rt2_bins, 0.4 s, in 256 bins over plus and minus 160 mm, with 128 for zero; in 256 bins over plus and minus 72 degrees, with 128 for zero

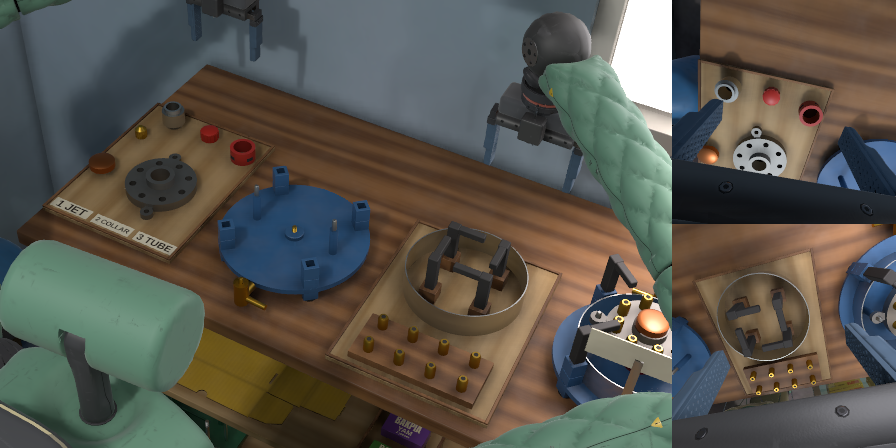R 678 -297 258, 0 0 -100, 0 -100 0, 110. L 796 299 199, 0 0 -100, 0 -100 0, 110. Camera -453 -546 1188, 65 32 -69, 47 -88 4

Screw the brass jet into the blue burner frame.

0 128 128 128 128 128 128 0 99 164 112 128 128 128 107
